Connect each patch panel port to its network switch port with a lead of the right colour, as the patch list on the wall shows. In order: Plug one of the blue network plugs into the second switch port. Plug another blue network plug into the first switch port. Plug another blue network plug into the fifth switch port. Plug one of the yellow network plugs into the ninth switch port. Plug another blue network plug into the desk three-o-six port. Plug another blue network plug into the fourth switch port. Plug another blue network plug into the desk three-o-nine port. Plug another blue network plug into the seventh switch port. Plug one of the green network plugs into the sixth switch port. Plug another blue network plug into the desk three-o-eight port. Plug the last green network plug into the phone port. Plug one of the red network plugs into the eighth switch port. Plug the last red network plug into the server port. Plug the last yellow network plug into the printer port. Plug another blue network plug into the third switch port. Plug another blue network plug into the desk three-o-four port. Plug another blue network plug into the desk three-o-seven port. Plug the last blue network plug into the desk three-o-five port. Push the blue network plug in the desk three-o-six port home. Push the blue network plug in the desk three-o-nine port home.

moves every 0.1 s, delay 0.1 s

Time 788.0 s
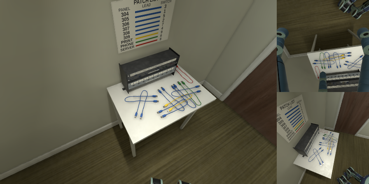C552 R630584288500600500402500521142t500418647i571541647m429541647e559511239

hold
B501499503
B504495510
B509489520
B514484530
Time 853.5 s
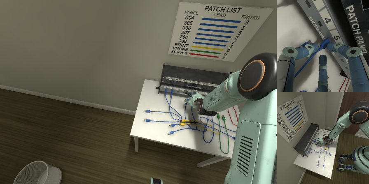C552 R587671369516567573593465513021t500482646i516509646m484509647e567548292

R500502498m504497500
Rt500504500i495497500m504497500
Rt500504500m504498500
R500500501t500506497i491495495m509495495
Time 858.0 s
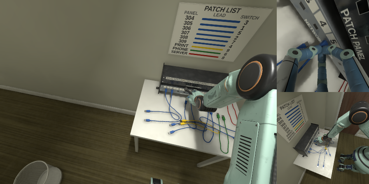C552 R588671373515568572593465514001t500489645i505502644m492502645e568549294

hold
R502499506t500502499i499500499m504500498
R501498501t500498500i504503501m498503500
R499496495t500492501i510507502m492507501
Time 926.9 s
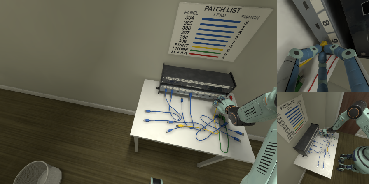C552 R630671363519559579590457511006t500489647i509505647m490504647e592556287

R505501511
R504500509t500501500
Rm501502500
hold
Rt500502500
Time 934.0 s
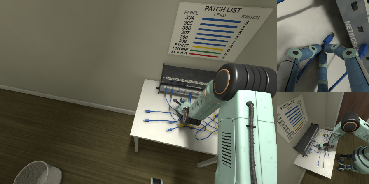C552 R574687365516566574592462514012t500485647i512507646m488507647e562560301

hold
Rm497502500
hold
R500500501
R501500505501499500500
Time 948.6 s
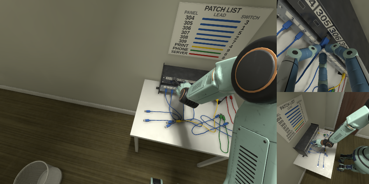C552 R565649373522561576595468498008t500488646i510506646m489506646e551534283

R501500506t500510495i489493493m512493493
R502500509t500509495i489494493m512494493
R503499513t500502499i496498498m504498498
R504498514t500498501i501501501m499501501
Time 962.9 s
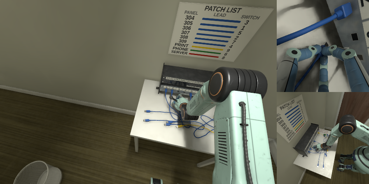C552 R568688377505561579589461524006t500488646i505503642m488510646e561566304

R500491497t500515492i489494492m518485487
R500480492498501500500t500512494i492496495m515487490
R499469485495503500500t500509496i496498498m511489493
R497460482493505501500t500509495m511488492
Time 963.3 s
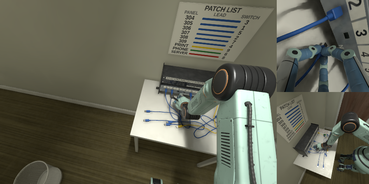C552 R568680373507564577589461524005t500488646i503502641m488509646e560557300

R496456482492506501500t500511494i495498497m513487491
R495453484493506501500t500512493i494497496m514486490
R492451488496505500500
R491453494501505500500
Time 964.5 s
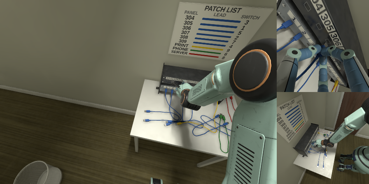C552 R565649375518555581590458509005t500487646i503502641m487508646e552536285

Rt500509496
hold
hold
hold
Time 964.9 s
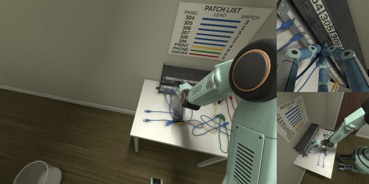C552 R565649375518555581590458509006t500487646i503503642m487508646e552536286

hold
hold
Ri500499500
hold
hold
Ri501500500m508489494
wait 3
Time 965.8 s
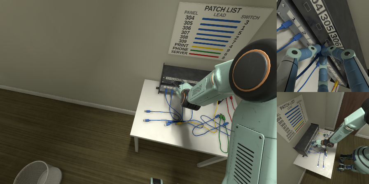C552 R565649375518555581590458509006t500487646i504502642m487508646e552536286

Rt500507496m507492495
Rt500507497i501500501m507492496
hold
Rm507492495
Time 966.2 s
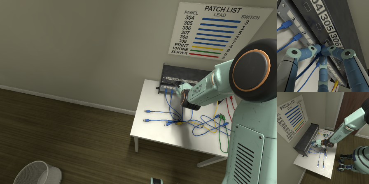C552 R565649375518555581590458509007t500487646i505503642m487508646e552536286

hold
hold
Rm506492496
Ri501501500
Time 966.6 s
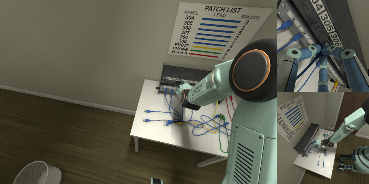C552 R565649375518555581590458509007t500487646i505503643m487508646e552536286

Rt500506497
hold
hold
hold
Rt500507497i499499500
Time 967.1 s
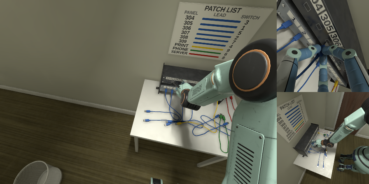C552 R565649375518555581590458509007t500487646i505503643m487509646e552536286

Rm507491495
Rt500507496
hold
hold
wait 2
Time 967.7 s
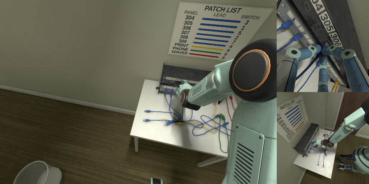C552 R565649375518555581590458509007t500487646i505503643m487508646e552536286

Rt500508497i498499499m508491495
hold
Rm508490494
Rt499510495i497499498m510488493
Ri496498497m511488492
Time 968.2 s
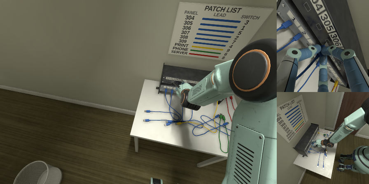C552 R565649375518555581590458509006t500487646i504502642m487508646e552536286

Ri497499498m510488493
Ri499499499
hold
hold
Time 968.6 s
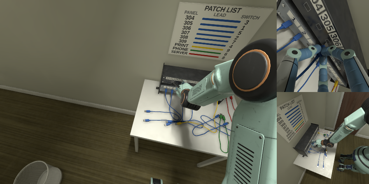C552 R565649375518555581590458509006t500487646i504502642m487508646e552536286

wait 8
Rt499510495
Rt499510495i500500501
hold
hold
hold
hold
Rt499509495m509488493
Ri501500500
Ri501501500m509489494
Rt499509496
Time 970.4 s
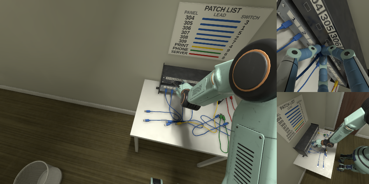C552 R565649375518555581590458509006t500487646i505502643m487508646e552536286

Rt499510495i499500499m510488493
Rt500509496i498499499m509489494
Rt500507497i499499500m508491495
Rt499507497i502501501m507491495
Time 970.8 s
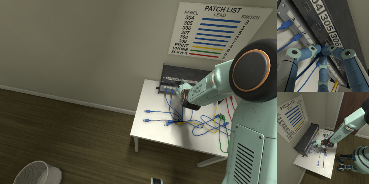C552 R565649375518555581590458509006t500487646i504503642m487508646e552536286

Rt499508496i501501500m508490494
Rt499509495i499500499m509489493
Rt500507496i499500499m508492495
Rm508491495
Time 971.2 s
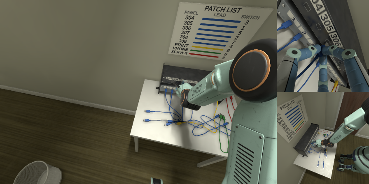C552 R565649375518555581590458509007t500487646i505503642m487508646e552536286

Rt499508497i499499500
Rt499508497i501500501m507490495
Rt499508497
Rt499508496
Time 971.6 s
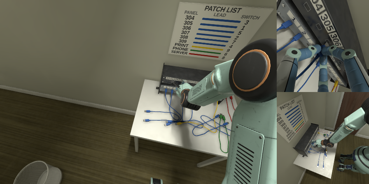C552 R565649375518555581590458509007t500487646i505503643m487509646e552536286

Ri499499499m508491495
hold
Rt500507496m507491495
Rt499506497i502501501
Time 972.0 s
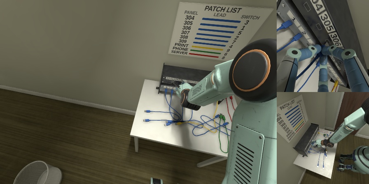C552 R565649375518555581590458509007t500487646i505503642m487509646e552536286

Rt499507497
Rt499507497i501501501m507490495
Rt500508496i498499499m508490495
hold
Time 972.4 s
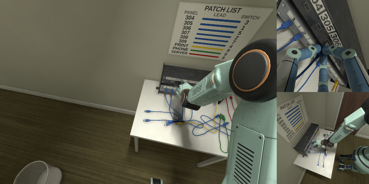C552 R565649375518555581590458509008t500487646i506504643m487509646e552536286

hold
Rt499507497i501501501m507490495
Rt499508496i500501500m508489494
Rt499508496
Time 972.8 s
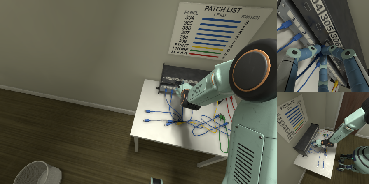C552 R565649375518555581590458509007t500487646i505503643m487509646e552536286

Ri499499499m508491494
Rt500507497m508491495
hold
Rt499507497i501501501m507490495
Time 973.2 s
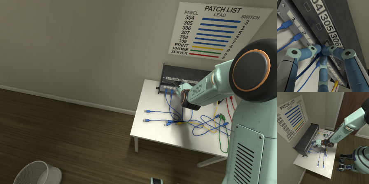C552 R565649375518555581590458509007t500487646i505503642m487509646e552536286

hold
Rt500508496i499499500m508491495
hold
hold
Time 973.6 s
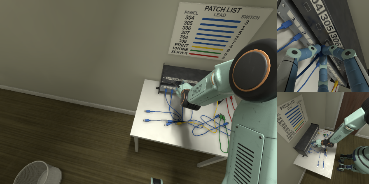C552 R565649375518555581590458509007t500487646i505503643m487509646e552536286

Rt499507497i502501501m506491496
hold
Rt499508496i500500499m508490494
Rt500507497m507492495
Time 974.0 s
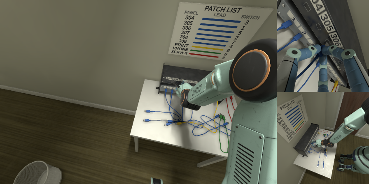C552 R565649375518555581590458509008t500487646i506503643m487509646e552536286

Ri499499499
Rm507491495
Ri499500500m508491495
hold
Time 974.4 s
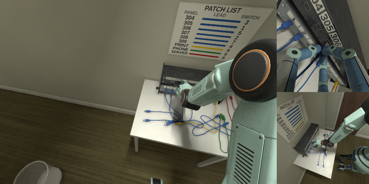C552 R565649375518555581590458509007t500487646i505503642m487509646e552536286

hold
R501500503495503503500i501501501m506491496
R502499506490504506500
R500499505492503504500t499508496i499500500m508489494
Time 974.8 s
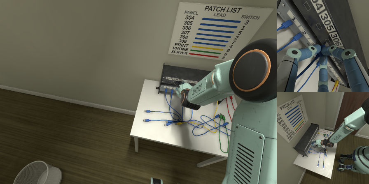C552 R565649376518560578592461508007t500487646i505503643m487509646e552535284

R500499503t499510495i496497497m511489493
R500500504t500507496i499499499m507491495
R501500505t499507497i501500501
Rt499508496i501500500m508489494
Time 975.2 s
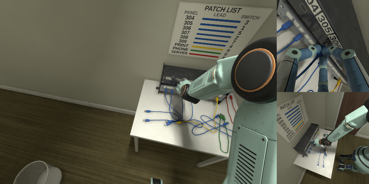C552 R565649378518564575593463508007t500487646i504503642m487508646e552535285

Rt499510495i497498498m511488492
Rt499512494i493496495m513487491
Rt499508496i501500500m507491495
Rt499509495i498499499m509489493
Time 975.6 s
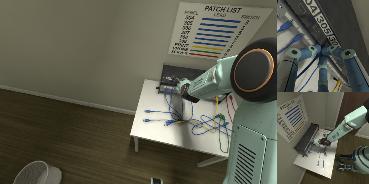C552 R565649378518564575593463508007t500487646i504502642m487508646e552535285

Rt499511494i496498498m511488492
Rt499511494m512487492
Rt499512494
Rt499512494
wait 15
R501500502
R501500504
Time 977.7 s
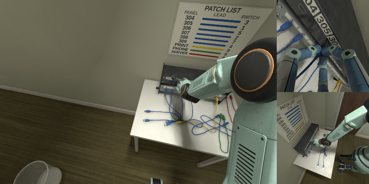C552 R565649378518564575593463508006t500487646i504502642m487508646e552535285

R501500505t499512494i496497498m513486490
R501501506t499514493i494496496m515485489
Rt499515492i492495495m517484487
R501501503t499516491i491495494m518484487
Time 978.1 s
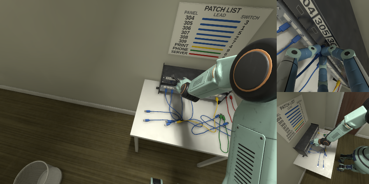C552 R565649380518564575593463508006t500487646i504502642m487507646e552536285

Rt499516491
Rt499516491
hold
Rt499512494i494496496m514488491
R501501501t500504498i498499499m505496497
R501501500t500499500i501501500m499500500
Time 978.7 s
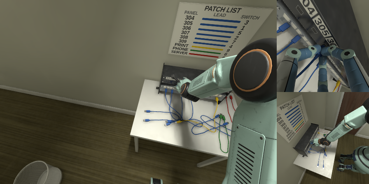C552 R566649380518564575593463508006t500486646i504502642m487507646e552536285

R501500499t500497500i503502500m497501500
R501499497t500496500i504502501m497502500
R500497493i504502501
R499497490m499501500
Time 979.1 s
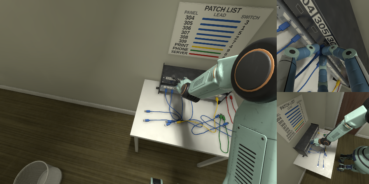C552 R566648378518564575593463508013t500482646i507504642m484509646e552535284

R498499488t500499500i505503502
R498502489t500499500i507504503
R499502494t500499500i507505503
R500501498i506504503
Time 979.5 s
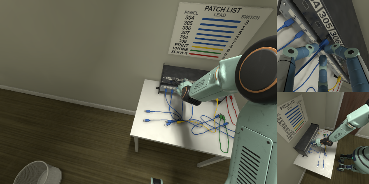C552 R565649374518564575593463508019t500481646i513507645m484510646e552533283

hold
Rt500499500
Rt500504501i497498501m503498501
R500501499
R500502498i496497500m504498500
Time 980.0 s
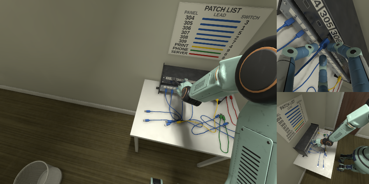C552 R565649374518564575593463508020t500482647i515509647m484509647e552533283

R500502498t500506500i495497500m505497500
Rt500504498i495497498m505497498
R500500501t500512494i485492492m514492492
R500500503t500504498i495497497m505497497
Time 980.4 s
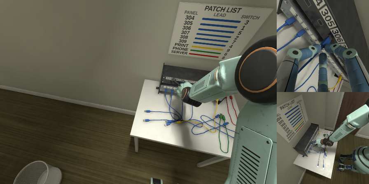C552 R565649373518564575593463508007t500489646i510505646m490506646e552533283

R501500506t500509496i490494494m510494494
R502500509i490494494m509495495
R503500513t500496502i503502502m496502502
R504499515t500501500i498499500m501499500
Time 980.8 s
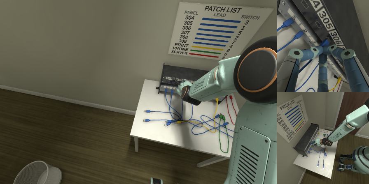C552 R566649376518564575593464508000t500492645i505503644m493504644e552535284

R505498515t500502499i497499499m503499499
R505500512
Rt500505497i496498497m507496496
Rt500505498i496497497m507494496
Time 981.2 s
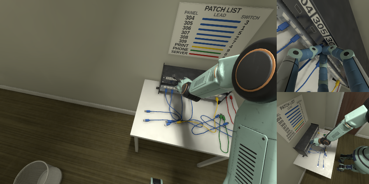C552 R567648380518564575593464509003t500490645i505503644m491507646e553535285

Rt500506498i495497497m508493495
R503504502500500500500t500507497i495497496m509492494
Ri494496496m510492494
Rt500508496i493495495m511491492
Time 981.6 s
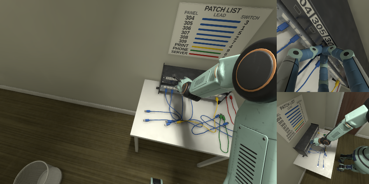C552 R567648380518563575593464509001t500490645i504502643m491508646e553535285

R502504502
R501502501t500504498i498498498m507493495
R500500500t500496501i507504502m498498499
R500499499t500491502i513507504m492502501
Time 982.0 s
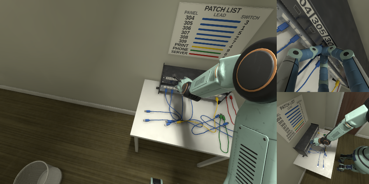C552 R566647379518564575593464509002t500490645i504503643m491507646e553535284

R500498499t500490502i513507503m491503501
Rt500489501i509505502m492504501
R499499499t500495501m496502501
R499499497t500499500m499500500
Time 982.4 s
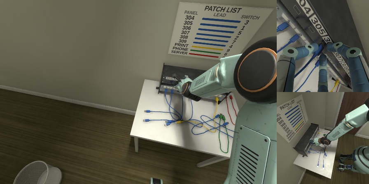C552 R566647379518564575593464509025t500479647i517509646m483510646e553534284

R499500495
R498502492t500502500
R497503489
R498505489
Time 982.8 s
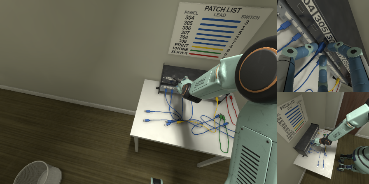C552 R565648375518564575593464508024t500480647i517510646m483510647e552533283

R499506492
R499504495
hold
R500500500
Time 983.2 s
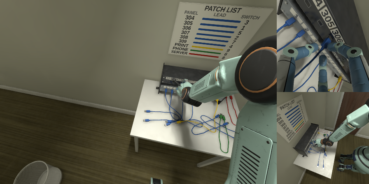C552 R565649373518564575593464508024t500480647i517510646m483510647e552533283

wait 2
R501503502
R502505503
R502504502
hold
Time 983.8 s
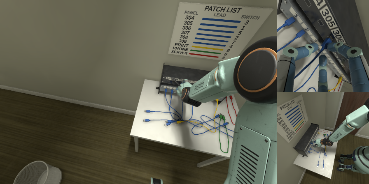C552 R566650374518564575593464509024t500480647i517510646m483510647e552535284

hold
hold
Rt500510499i496498500m508496500
hold
Rt500508500m508496500
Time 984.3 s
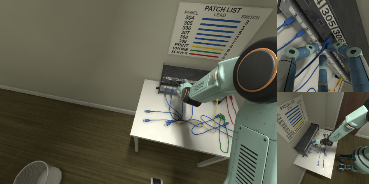C552 R566651374518564575593464508014t500487646i515509647m487508647e552535284

hold
Rt500501500
Rt500502500
hold
Rt500503499
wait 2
R500499503t500502498
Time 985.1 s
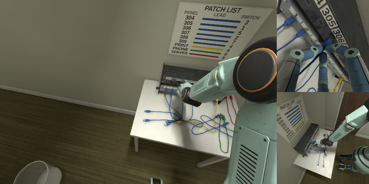C552 R566650374518564575593464509009t500490647i513508646m490506647e552535284

R500498505
R501498508t500502498
R501499510m504497498
R501500510t500501500m506495497
